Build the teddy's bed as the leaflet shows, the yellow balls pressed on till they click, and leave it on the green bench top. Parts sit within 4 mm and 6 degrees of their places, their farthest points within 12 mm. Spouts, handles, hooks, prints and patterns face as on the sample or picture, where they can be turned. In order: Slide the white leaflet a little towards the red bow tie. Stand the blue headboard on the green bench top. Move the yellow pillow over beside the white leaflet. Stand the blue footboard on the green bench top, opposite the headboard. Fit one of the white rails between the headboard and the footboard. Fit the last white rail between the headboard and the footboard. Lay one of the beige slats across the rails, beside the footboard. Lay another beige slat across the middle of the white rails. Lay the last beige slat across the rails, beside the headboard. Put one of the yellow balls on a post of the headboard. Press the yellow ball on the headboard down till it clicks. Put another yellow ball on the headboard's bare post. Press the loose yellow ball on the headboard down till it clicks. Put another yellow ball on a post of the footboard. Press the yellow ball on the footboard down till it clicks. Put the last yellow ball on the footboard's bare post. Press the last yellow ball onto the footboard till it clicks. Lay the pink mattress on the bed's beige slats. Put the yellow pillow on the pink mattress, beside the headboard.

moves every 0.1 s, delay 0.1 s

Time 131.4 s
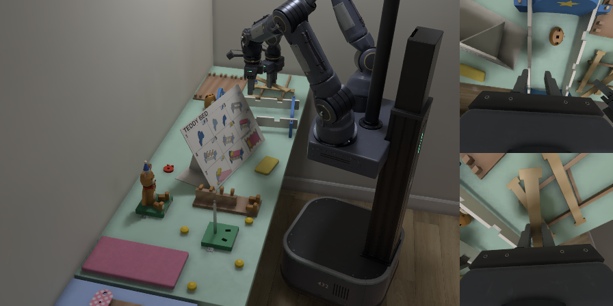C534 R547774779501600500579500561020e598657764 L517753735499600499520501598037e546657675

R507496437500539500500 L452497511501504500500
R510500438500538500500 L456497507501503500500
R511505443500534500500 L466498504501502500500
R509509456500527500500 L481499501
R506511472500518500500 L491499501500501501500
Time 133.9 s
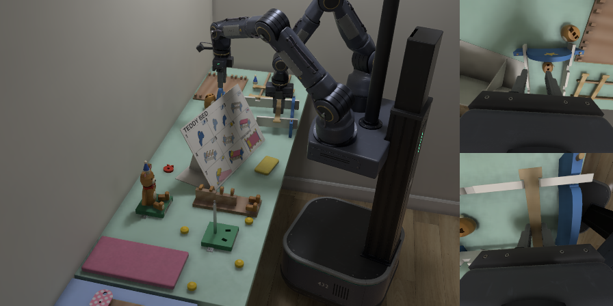C534 R552785742501600500599499485020e591659737 L493752740500600500526500597037e537666680

R501500500
R501500500
hold
R501500500500500500518
hold
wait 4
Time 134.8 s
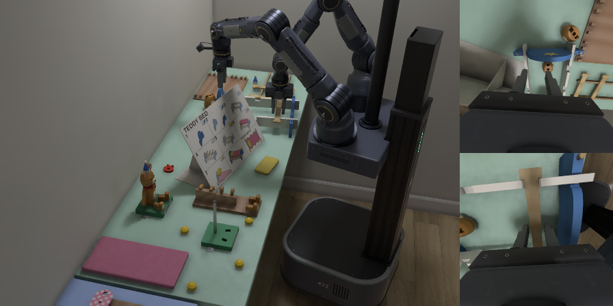C534 R552786742500600500599499485038e591659736 L493752740500600500526500597037e537666680

hold
hold
R501492500
R501485501
R502479503500499500500
R502476509501496500500 L502499500
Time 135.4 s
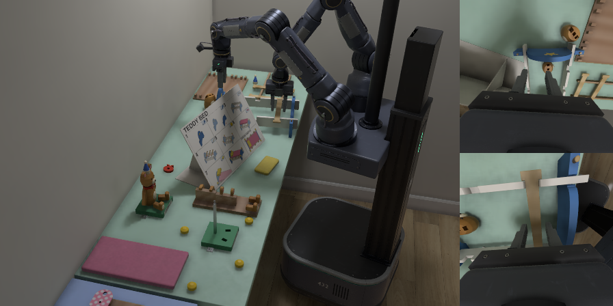C534 R552781742500600500599499485038e594658737 L493752740500600500526500597037e537666680

R502478524504488500500 L505501503
R503484539507479500500 L509503507
R506490554509472501500 L517507515
R510495562510467502500 L526510522
R517501564510466504500 L536513530
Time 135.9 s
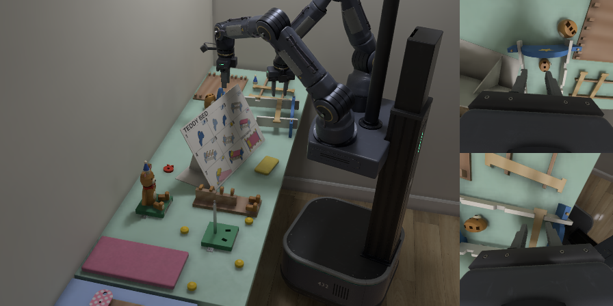C534 R554773765496599512596500527038e603652748 L500755746500600500526500597037e538666684

R523505559510467504500 L542516534
R528508557509467505500 L544518536
R529509553508468506500 L543518535
R526508544506474506500 L537515531
R521506535505479505500 L530511525
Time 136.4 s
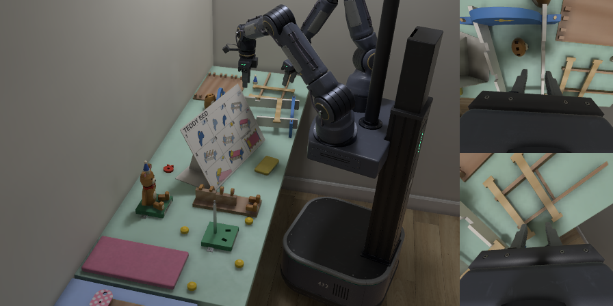C534 R567776793479596519568501573038e610650764 L521764763500600500526500597037e543668696

R517505530504481504500 L526510521e505508517
R515505526503483504500 L525510519
R513504522502487504500 L521508517
R511503518502489503500 L519507515
R510503516502490503500 L519507514
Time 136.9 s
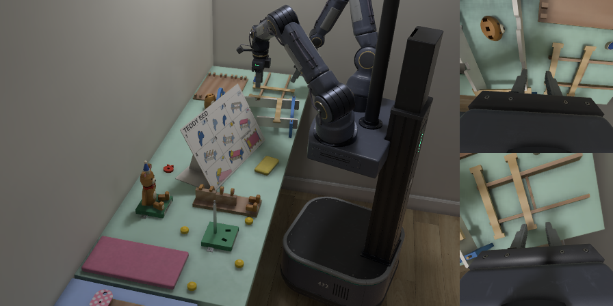C534 R575780807466593515542501591038e624653784 L534769775500600500526500597037e547672706

R510503516501490503500 L520509515
R511502515501491502500e532513524 L523514519
R509501513501493502500e527511517 L525518520
R504500507e516508511 L517517513
R502500502500499501500e506503505 L508514505
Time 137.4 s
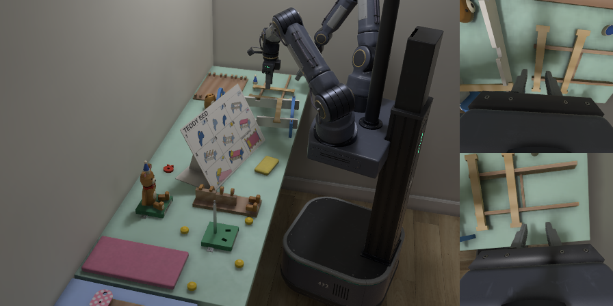C534 R580781816459591511526500596038e641660797 L546778785500600500526501597037e553679718

L502507500
hold
hold
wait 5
L500504499
L500510498
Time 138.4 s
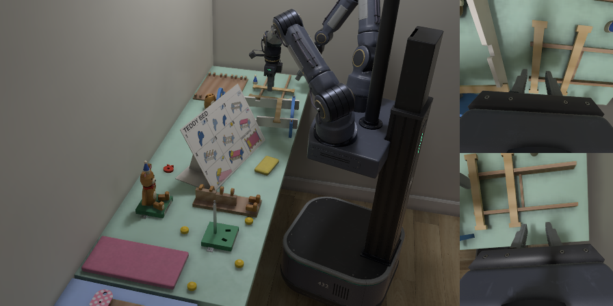C534 R580781816459590511526500597038e641660798 L546779785500600500526500597037e553680718

L499517498
L500521498
L500521499
L500520498
L500516499
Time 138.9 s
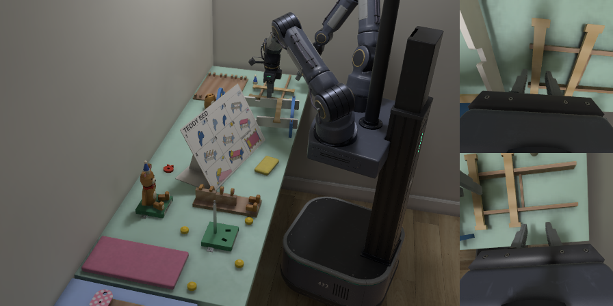C534 R580781816459590511526500597038e641660798 L546790785500600500526500597037e553686722

L501512499
L500506499
hold
hold
L501499499500500500463
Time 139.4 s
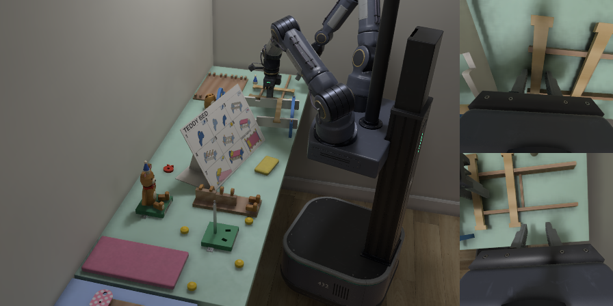C534 R580781816459590511526500597038e641660798 L546794785500600500526500597037e552688723

hold
hold
hold
hold
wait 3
L500493499
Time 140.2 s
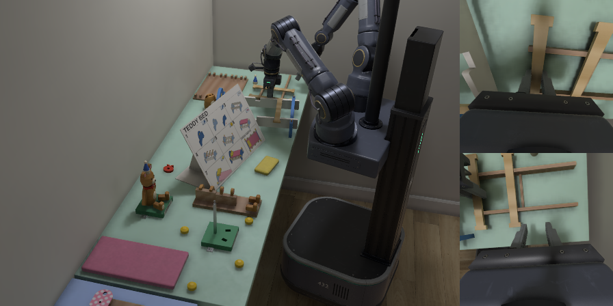C534 R580781816459590511526500597038e641660798 L546794785500600500526500597019e552688723

R500499498 L500485499
R496498495 L500476499
R491496491 L499469498500502500500
R482493484 L497464495500506500500
R476490478 L494463492500510500500
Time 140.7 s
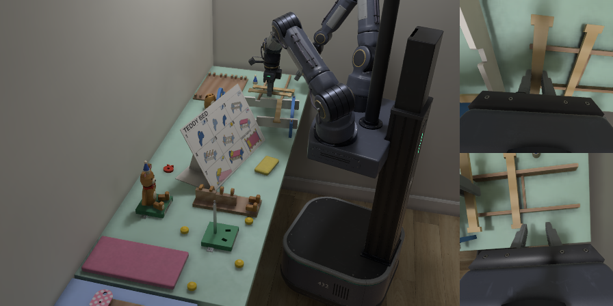C534 R578781814459590511526500597038e639659796 L546785785500600500527500596019e553682720

R476492478 L490473488500514500500
R478496482 L487483484500520500500
R484503489 L484493477500528499500
R490507494 L481495469500535499500e475494471
R496505498 L482494461500538499500e475492465
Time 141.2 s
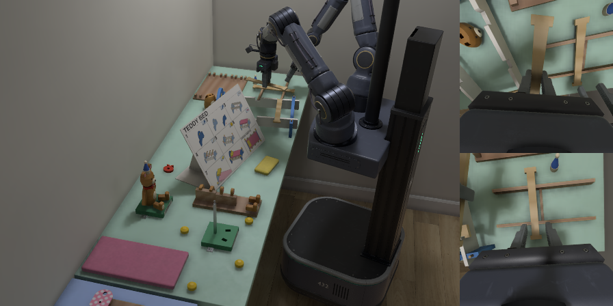C534 R566779805459591511526500597038e623656789 L539773776500600500563500578019e545674706

L484492456499539500500e479490462
L486497455499541500500
L487504456499541500500
L490511462500536500500
L493515468501531500500
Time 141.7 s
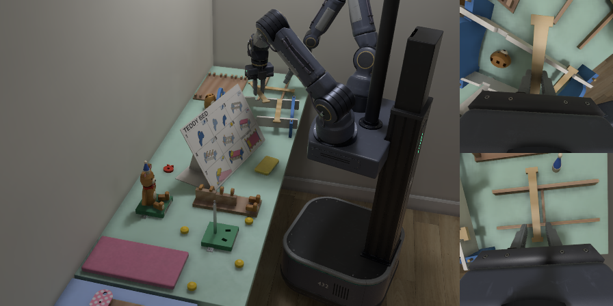C534 R565780805459590511526500597038e623656789 L531772755501600499598500522019e536671690

L496513478501522500500
L497508486500514500500
L499503494500507501500
L500501498
hold
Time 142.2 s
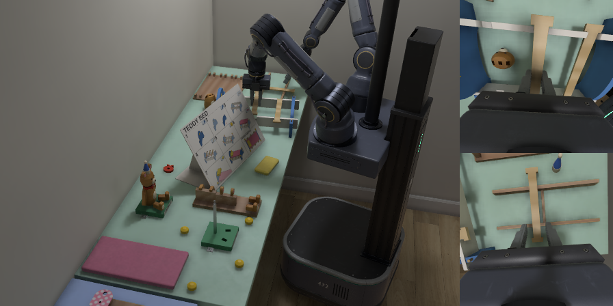C534 R565780805459590511526500597038e623656789 L528778745500600500599500484019e532671683

hold
R498504499
R495509500
R492515501
R491519501
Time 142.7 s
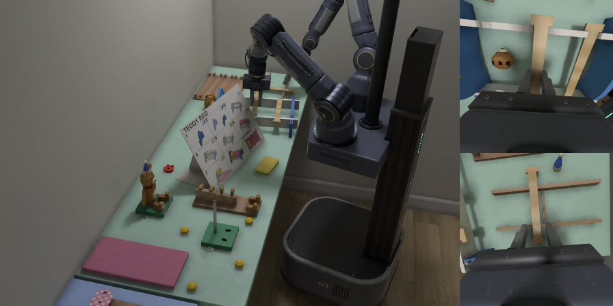C534 R564783805459590511526500597038e617659791 L528778745500600500599500485019e532671683

R491519501
R491518501
R494515501
R496511501
R498505500
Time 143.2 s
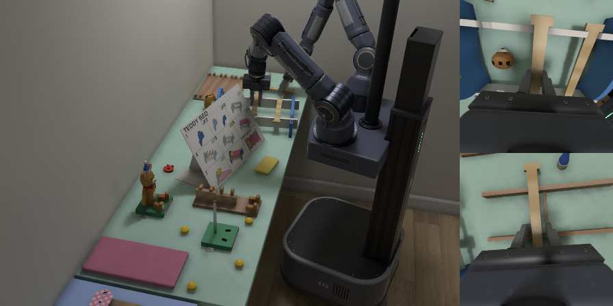C534 R559792806459591511526500597038e608665793 L528778745500600500599500485019e532671683

R500501500
hold
R501499499500499500462
hold
hold
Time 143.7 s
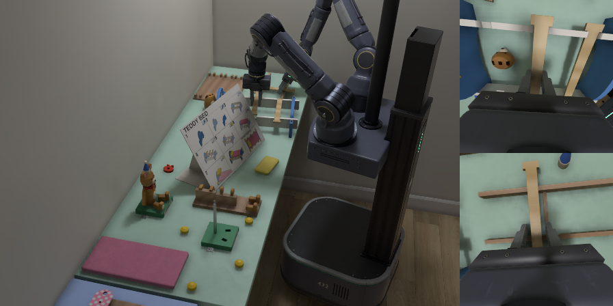C534 R559794806459591511525500597038e607666794 L528778745500600500599500485019e532671683

hold
hold
hold
hold
hold
R500495500 L501501499504500499500
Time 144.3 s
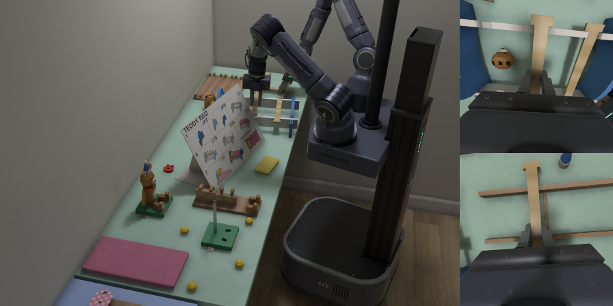C534 R559794806459591511525500597020e607666794 L528778745500600500599500485019e532671683

R500492500 L501503498507500499500
R500490499 L501505498506500499500
R500491499 L501506499
R500494499 L501506500501500500500
L501504501
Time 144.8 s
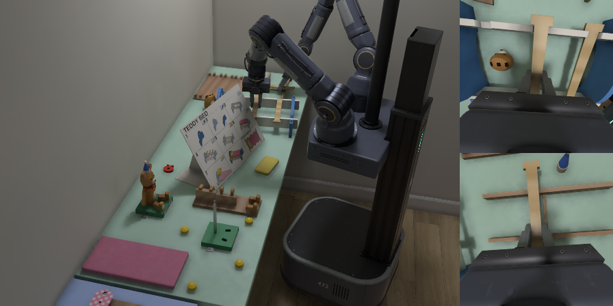C534 R559790806459591511525500597020e610664793 L528780744501600507599500485019e531672680

R501499499 L501503502
hold
L501502500498500500500
L501503500496500500500
L500506499496500501500
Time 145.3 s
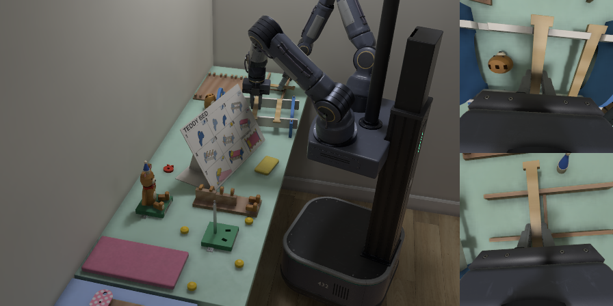C534 R559790806459591511525500597020e610663793 L529782745501600506599500485019e531673683

L500507498496500501500
L501505499497500501500
L501503499
hold
L500500499
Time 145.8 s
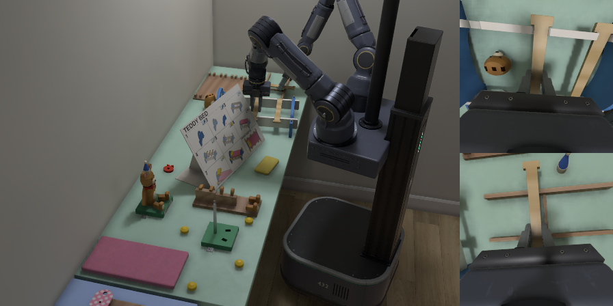C534 R559790806459591510525500597020e610663793 L529785745500600500599500485019e531675686

hold
hold
L500500499500500500518
hold
hold
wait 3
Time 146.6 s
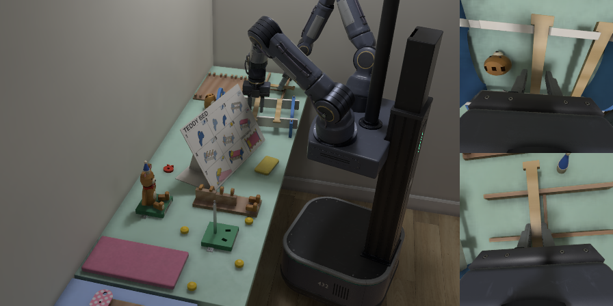C534 R559790806459591510525500597020e610664793 L528785745500600500599500485037e531675686

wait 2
R496496496501497500500 L501493499
R490491490501492500500 L501486499
R482484482500484500500 L501477499
R474479475499477500500 L501471499500499500500
R468476469500471500500 L501468497
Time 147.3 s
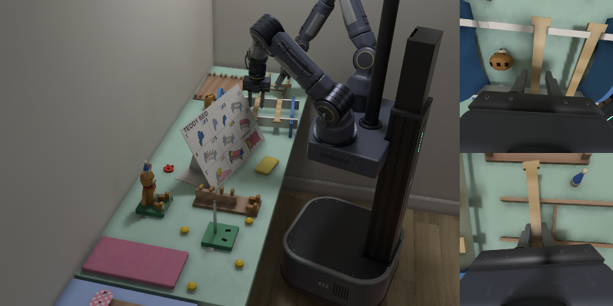C534 R551784799458591501504500600020e616663796 L529777745500600500599500485037e533670682

R462473463500466501500 L501466495500498500500
R460476459500464501500 L501466490500496499500
R457479457499461501500 L502464485500493499500
R457486455499460500500 L503466477499490500500
R457491454500459500500 L505467469499486500518
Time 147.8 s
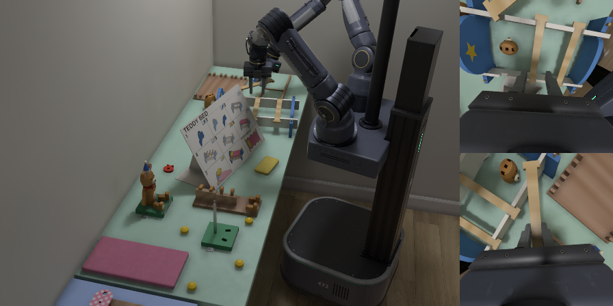C534 R529773779467591474439500579020e612677808 L529758738500600500600500495037e540661671

R457495454500458501500 L506473459499482499500
R458498456500459501500 L506480451499479499500
R465503464500466500500 L507488447499476499500
R473508471501473500500 L507494442498474499500
R484510482501483501500 L507498440499473498500
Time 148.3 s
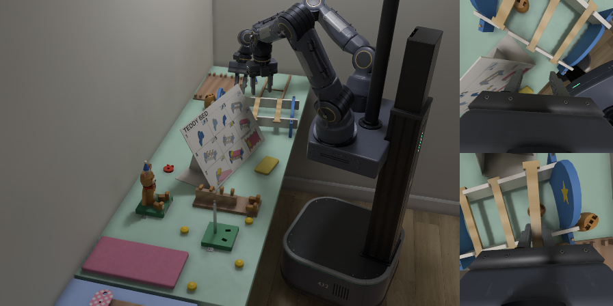C534 R508774758491591459403501522020e586698803 L532749712502600499593499536055e556651649

R493510492500492501500 L506501439499473498500
R498507498 L505502439499472499500
L503503440499472499500
L501504438499471499500
L499504440499472500500
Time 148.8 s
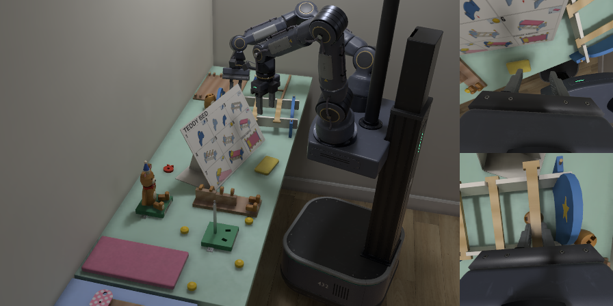C534 R506777755494591458401500515020e582701801 L534750682505600500566497575055e574648635

L497505439499472500500
L496507440499472500500
L494508439499471501500
L492510439499470501500
L490512439499469501500
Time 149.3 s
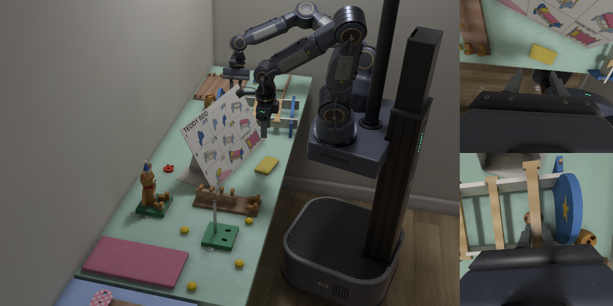C534 R506777755493591458401500515020e582701801 L531754649504600502517497598055e589647632

L489514441498469500500
L488516441498468500500
L488519441498466501500
L488520443498466501500
L487522443498465501500
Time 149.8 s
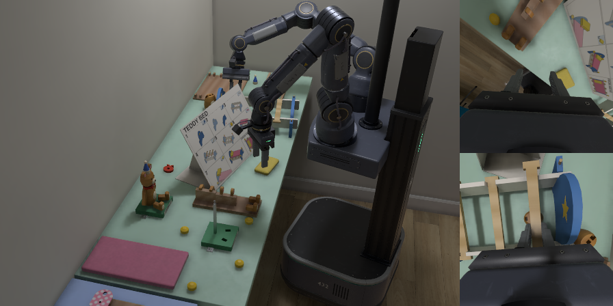C534 R506777755493591458401500516020e582701801 L524764615502600503451499587055e574648634

L486524443498464501500
L487524444498464501500
L488522450498468501500e462523483
Re500504502 L489520458498472500500e469523483
L492515471499480500500
